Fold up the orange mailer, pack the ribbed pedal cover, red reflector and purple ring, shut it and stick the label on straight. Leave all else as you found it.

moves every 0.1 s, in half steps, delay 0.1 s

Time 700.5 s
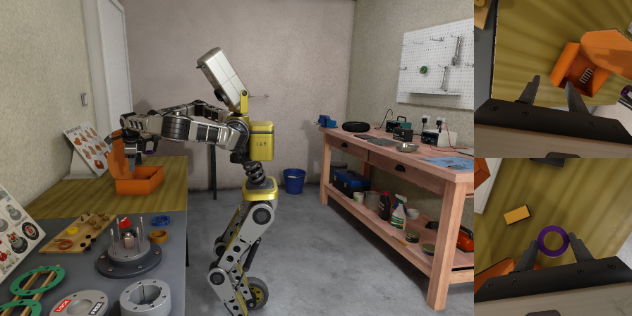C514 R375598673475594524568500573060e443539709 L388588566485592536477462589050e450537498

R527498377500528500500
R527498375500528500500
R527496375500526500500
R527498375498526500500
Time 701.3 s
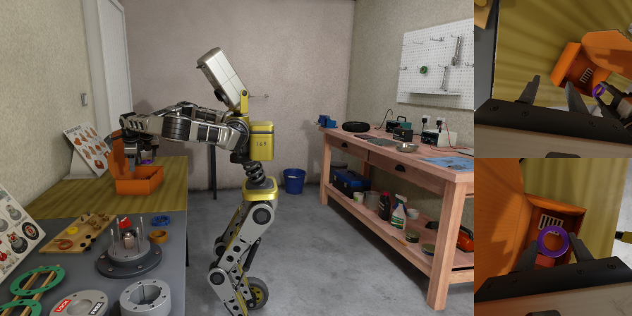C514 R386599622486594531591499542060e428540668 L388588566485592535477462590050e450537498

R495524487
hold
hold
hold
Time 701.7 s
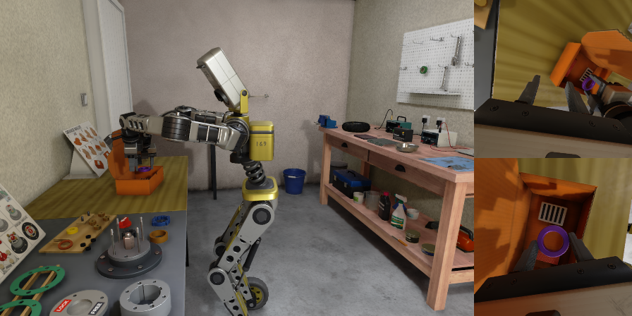C514 R385605616487594531592500538060e428544661 L388588566485592535477462590050e450537498

hold
R494534499
R488570497500502500500
R492588498
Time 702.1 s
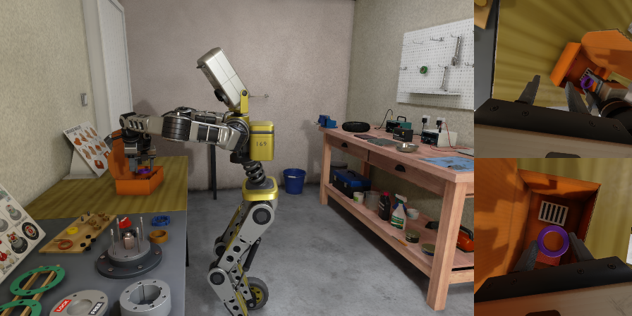C514 R384610616487594531592500538060e427545661 L388588566485592535477462590050e450537498

R496580499
R500556498
R500530498
R500512500
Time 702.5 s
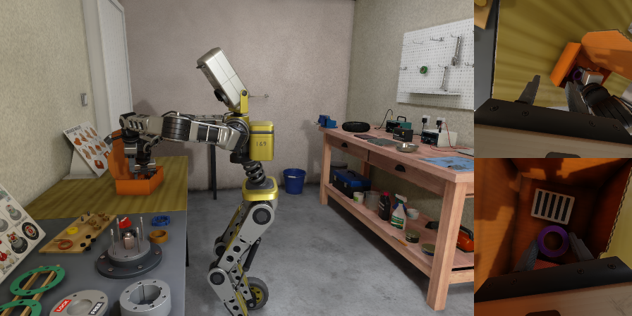C514 R384625615487594531593500538060e427554658 L388588566485592535477462590050e450537498

R500504502500500500510
R500498502500500500509
R500498500
hold
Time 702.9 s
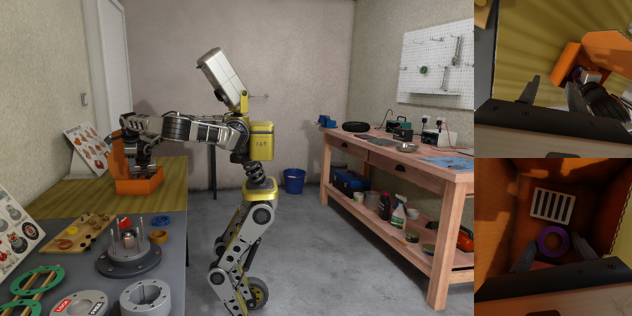C514 R384625616487594531593500538069e427555658 L388588566485592535477462590050e450537498

hold
hold
R504452501 L482488508507480485500
R508404502 L463474519513460470500
R510382502498500500500 L456468525516452463500
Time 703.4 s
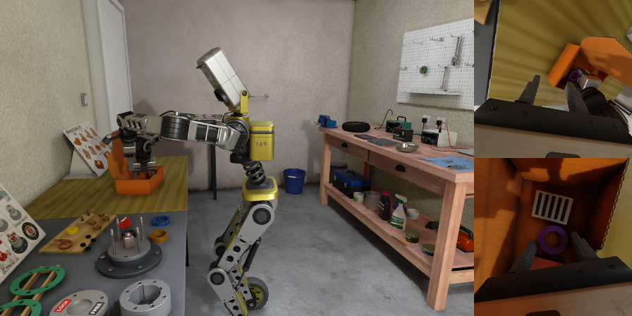C514 R384619616487594532593500538069e427553658 L386586567488592537465461585050e449537500

R509386504496500501500 L456468523516452463500
R499388512489500506500 L454468521516452465500
R491392525477500511460 L454466523516452465490
R484396537466502517460 L456468525516454465500
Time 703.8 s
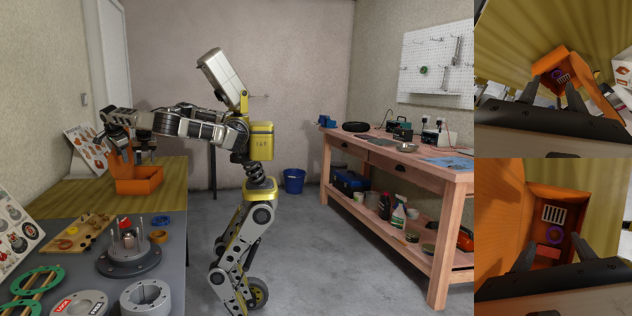C514 R385594617484595525592506538067e428540665 L376579572499589546429467562050e440535509

R478400544459502520460 L454468523514454464500
R476400546458502522471 L452466522516452465500
R476398546458502524500e540478597 L452466522516452465500
R476398546456502523500 L452466522516452465500
